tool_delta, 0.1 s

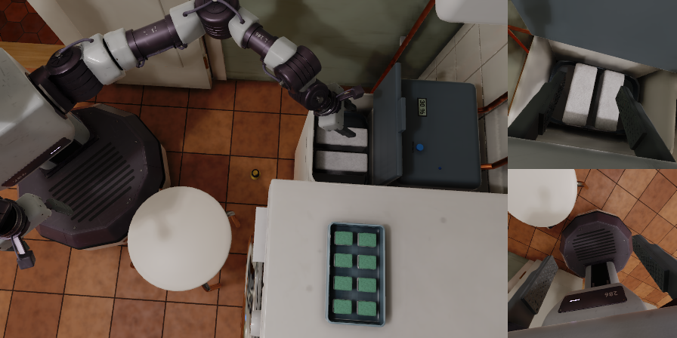R -450 906 87, 0 100 0, -75 0 -66, 104. L 261 1092 393, 62 79 -4, -7 0 -100, 68. Camera 1709, 0 97 23, 100 0 0

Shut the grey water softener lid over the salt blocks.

R500500500 L532508458500517500500
